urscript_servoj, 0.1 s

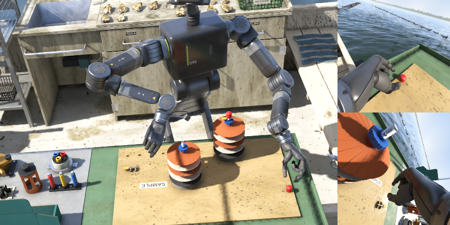R joints 111 62 -125 125 48 -92 86, 407 -374 152, -15 -37 -92, 89 -45 4, 14, tips 15 26 124, 15 68 125, 6 44 75, -10 40 66, -22 39 60. L joints 48 22 -53 70 5 -48 115, 689 136 56, 53 -51 -67, -69 -72 0, 22, tips 15 -21 125, 15 -73 126, 6 -44 74, -10 -40 66, -21 -39 60. Torso joints 365. Base. Camera 1807 -693 1538, -74 22 -64, 34 94 -8
servoj([1.9343, 1.0768, -2.1847, 2.1745, 0.8386, -1.6010, 1.4974]) # right
rq_move(217) # right
set_thumb([0.015, 0.026, 0.124]) # right
set_index([0.015, 0.068, 0.125]) # right
set_middle([0.006, 0.044, 0.075]) # right
set_ring([-0.010, 0.040, 0.066]) # right
set_little([-0.022, 0.039, 0.060]) # right
servoj([0.8359, 0.3838, -0.9329, 1.2301, 0.0911, -0.8386, 2.0053]) # left
rq_move(197) # left
set_thumb([0.015, -0.021, 0.125]) # left
set_index([0.015, -0.073, 0.126]) # left
set_middle([0.006, -0.044, 0.074]) # left
set_ring([-0.010, -0.040, 0.066]) # left
set_little([-0.021, -0.039, 0.060]) # left
set_torso([0.365])
set_base([0.000, 0.000, 0.0000])

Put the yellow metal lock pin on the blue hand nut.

servoj([1.8469, 1.2275, -2.1765, 2.2160, 0.6878, -1.5237, 1.3654]) # right
rq_move(216) # right
set_index([0.015, 0.068, 0.126]) # right
set_middle([0.006, 0.044, 0.074]) # right
set_little([-0.021, 0.040, 0.059]) # right
rq_move(196) # left
set_index([0.016, -0.073, 0.126]) # left
set_little([-0.021, -0.039, 0.059]) # left
set_base([0.000, 0.000, 0.0003])
